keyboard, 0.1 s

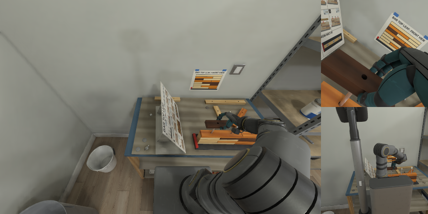R 320 479 328, -24 96 16, 2 -16 99, 35, tips 12 15 104, 18 62 105, 3 62 106. Base. Head 0 47. Camera 713, 0 73 68, 100 0 0

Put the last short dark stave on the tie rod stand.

> f2 x15
